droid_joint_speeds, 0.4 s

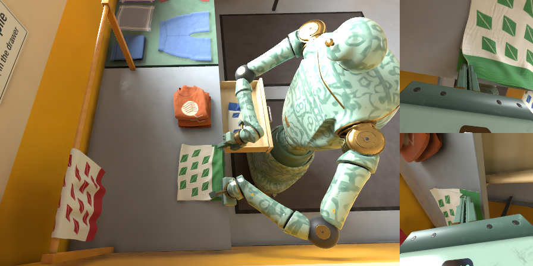R joints 64 1 -92 91 55 -114 44, 480 51 831, 62 -8 -78, -78 9 -62, 2. L joints 79 55 -94 100 83 -70 65, 523 286 835, 28 -6 -96, -12 -99 3, 2. Torso joints 312. Base. Camera 628 445 1896, -5 -41 -91, -99 13 -1

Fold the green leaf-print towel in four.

[-0.03, 0.00, -0.02, 0.00, -0.02, 0.02, 0.02, 1.00, -0.02, -0.01, -0.01, -0.01, 0.02, 0.00, -0.01, 0.97, 0.000, 0.000, 0.000, 0.000]
